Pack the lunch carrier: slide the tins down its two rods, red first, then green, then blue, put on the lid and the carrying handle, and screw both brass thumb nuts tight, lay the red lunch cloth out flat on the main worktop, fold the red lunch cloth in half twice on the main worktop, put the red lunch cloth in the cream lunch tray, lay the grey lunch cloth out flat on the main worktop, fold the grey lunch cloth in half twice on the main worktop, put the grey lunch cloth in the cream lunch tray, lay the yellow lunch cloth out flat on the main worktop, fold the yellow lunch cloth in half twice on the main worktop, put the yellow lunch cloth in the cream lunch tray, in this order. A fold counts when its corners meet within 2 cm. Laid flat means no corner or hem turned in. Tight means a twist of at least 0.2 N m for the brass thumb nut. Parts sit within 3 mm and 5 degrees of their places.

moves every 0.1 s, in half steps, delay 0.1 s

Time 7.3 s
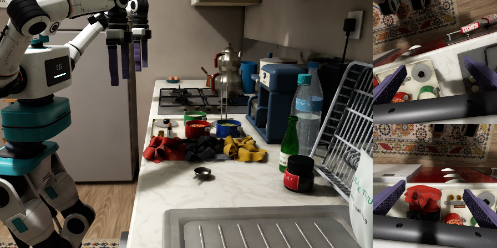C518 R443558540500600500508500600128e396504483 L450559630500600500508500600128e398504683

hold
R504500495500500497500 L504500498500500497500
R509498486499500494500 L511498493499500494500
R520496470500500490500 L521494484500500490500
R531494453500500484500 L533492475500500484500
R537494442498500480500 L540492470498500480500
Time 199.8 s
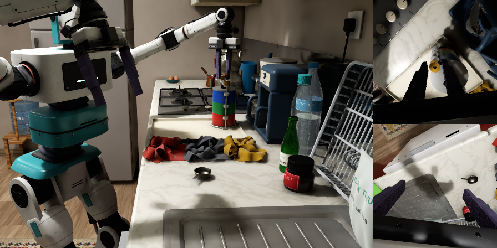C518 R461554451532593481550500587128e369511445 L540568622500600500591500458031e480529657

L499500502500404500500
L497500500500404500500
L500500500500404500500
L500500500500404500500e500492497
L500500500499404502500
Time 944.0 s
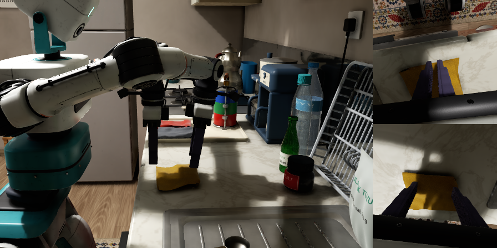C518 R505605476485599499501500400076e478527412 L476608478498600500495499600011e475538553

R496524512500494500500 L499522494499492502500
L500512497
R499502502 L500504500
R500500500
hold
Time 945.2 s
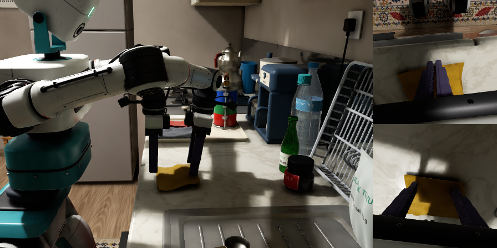C518 R504612479484599499506500400076e479531415 L476613477497600500489500599006e475540552

R499512502
R500510500
R498510499
R498508499
hold
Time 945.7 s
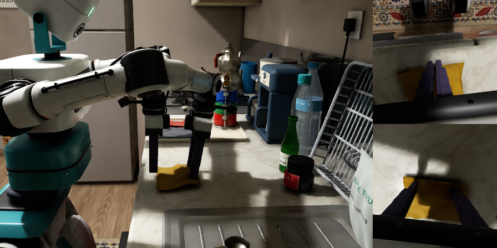C518 R504615479484599499506500400076e480532415 L476613477497600500489500599006e475540552

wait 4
R500502500
hold
R500504500
hold
hold
hold
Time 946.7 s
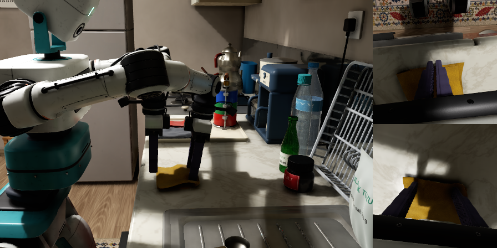C518 R504616479484599499506500400076e480533415 L476613477497600500489500599006e475540552

hold
R500502500
hold
hold
R500502500
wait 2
L500502500
R500502500 L500504500
L501508498
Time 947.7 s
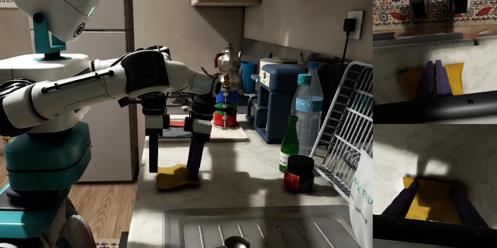C518 R504616479484599499506500400076e480533415 L476613477497600500489500599006e475540552

L500510497
R500502500 L500510497
R500504500 L500510497
L500510497
L500510497
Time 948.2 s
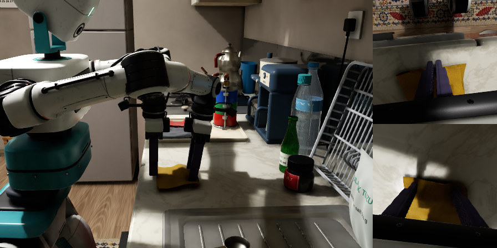C518 R504617479484599499506500400076e480533415 L476616477497600500489500599006e476542552

L501508498
R500502500 L500506500
R500504500 L500504500
hold
hold
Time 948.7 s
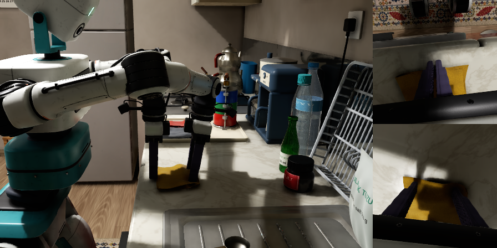C518 R504617479484599499506500400076e480533415 L476618476497600500489500599006e476543551

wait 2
R500504500 L500502500
L500504500
L500506500
L500508500
hold
L500506500
hold
L499504502
hold
L497506503
L495506503
L495504506
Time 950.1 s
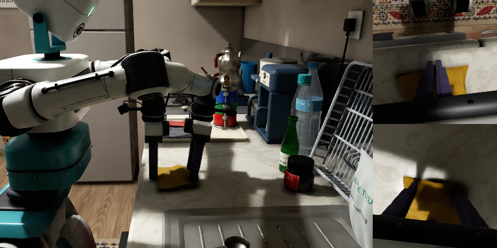C518 R504617479484599499506500400076e480533415 L476618476498600499489500599006e476543551

L495504506502500501500
L497506507
L497506507
hold
L499506504
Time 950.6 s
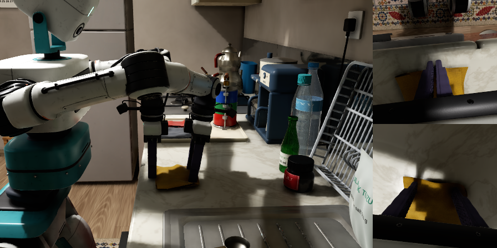C518 R504617479484599499506500400076e480533415 L475618478498600500489500599006e476543553

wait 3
R500504500
R500508500
hold
R501508498
hold
R500510500500502500500
hold
R501510498500500500500
hold
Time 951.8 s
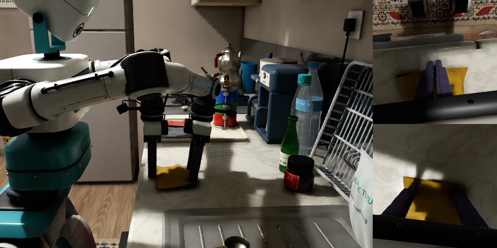C518 R504618479485599499506500400076e480533415 L475618478498600500489500599006e476543553

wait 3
L499504502
L497504500
L496504499
L496504499
L494504501
L494504501
L494504501
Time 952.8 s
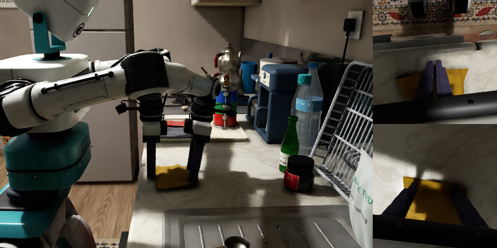C518 R504618479484599499506500400076e480533415 L474618478498600500489500599006e476543553

L496504499
hold
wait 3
L499504502
hold
L499504504
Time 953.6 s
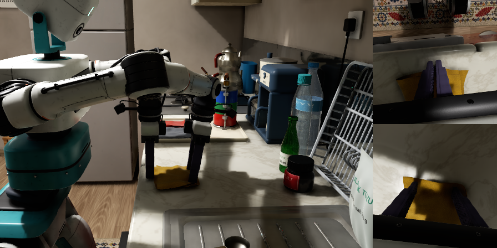C518 R504618479484599499506500400076e480533415 L473618478498600500489500599006e476543552

L499504507
L498506509
L500506510
L500504510
L501504508
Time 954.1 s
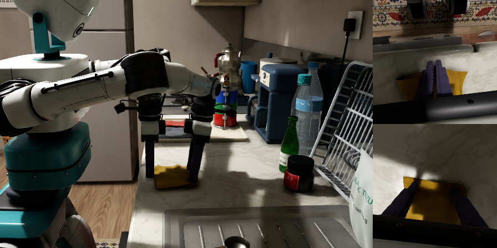C518 R504618479485599499506500400076e480533415 L473618479498600500489500599006e476543554

L501504508
L501506508
hold
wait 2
L497504503
hold
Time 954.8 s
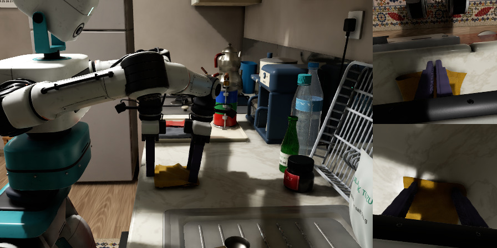C518 R504618479485599499506500400076e480533415 L473618481498600500489500599006e475543556

L496504502
L496506502
hold
L496504502
hold
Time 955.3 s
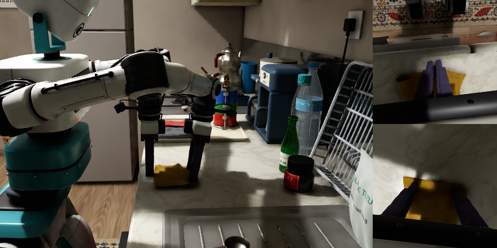C518 R504618479484599499506500400076e480533415 L473618481498600500489500599006e475543556

hold
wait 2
L499500502
L499492502
L502486501
L502484501500502500509
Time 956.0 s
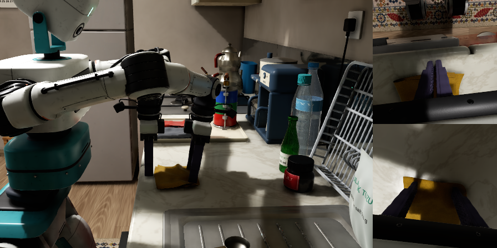C518 R504618479484599499506500400076e480533415 L472617481497600500489500599006e475542556

L502486501499510502500
L502490504499518502517
L504494508500522500500
L504494511500524500525
L504494514500524500500
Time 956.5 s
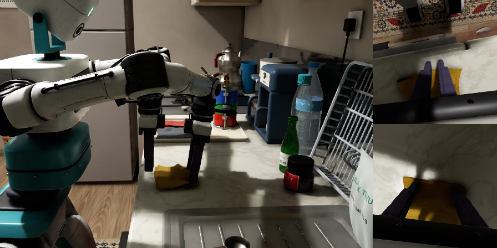C518 R504618479484599499506500400076e480533415 L472614482497600500501500600023e475541557

L505496517500522500509
L505498519500522500500
L506498521499522502504
L506500518499518502500
L504500514500512500500
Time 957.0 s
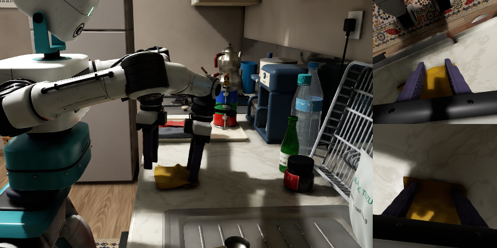C518 R504618479484599499506500400076e480533415 L474613487497600500522501597044e474542562

L504500508501506498500
hold
hold
hold
hold
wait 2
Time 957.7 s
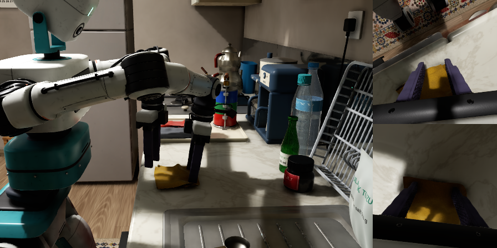C518 R504618479484599499506500400076e480533415 L474612489497600500528501596044e474542564

L503502500
hold
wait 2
L501504498
L502506501
L503508503
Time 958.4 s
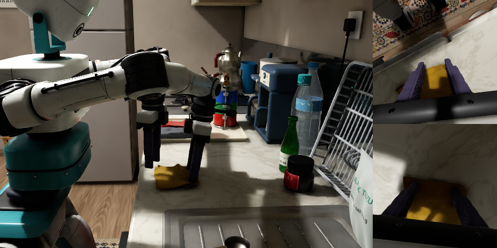C518 R504618479484599499506500400076e480533415 L474613489497600500528501596044e474542564

L503508503
L503510503
L503510503500502500500
L502510501
L502510501
